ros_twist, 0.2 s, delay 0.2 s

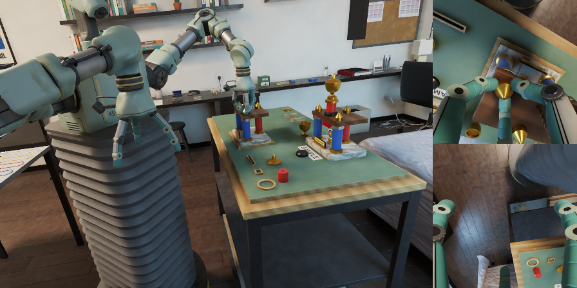R 354 -146 233, 0 0 -100, 0 100 0, 142, tips 0 -82 147, 71 41 147, -71 41 147. L 349 424 177, 0 0 -100, -99 -11 0, 20, tips 0 18 146, 16 -10 146, -16 -9 146. Base. Camera 845 -537 463, -53 76 -37, 84 53 -10

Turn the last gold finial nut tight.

right_twist: {linear: {x: 0.000, y: 0.000, z: 0.000}, angular: {x: 0.00, y: 0.00, z: 0.00}}
right_gripper: {position: 0.142}
right_thumb: {thumb_x: 0.000, thumb_y: 0.000, thumb_z: 0.000}
right_index: {index_x: 0.000, index_y: 0.000, index_z: 0.000}
right_middle: {middle_x: 0.000, middle_y: 0.000, middle_z: 0.000}
left_twist: {linear: {x: 0.000, y: 0.000, z: 0.000}, angular: {x: 0.00, y: 0.00, z: 0.00}}
left_gripper: {position: 0.029}
left_thumb: {thumb_x: 0.000, thumb_y: 0.020, thumb_z: 0.002}
left_index: {index_x: 0.017, index_y: -0.007, index_z: 0.002}
left_middle: {middle_x: -0.016, middle_y: -0.011, middle_z: 0.003}
cmd_vel: {linear: {x: 0.000, y: 0.000}, angular: {z: 0.00}}
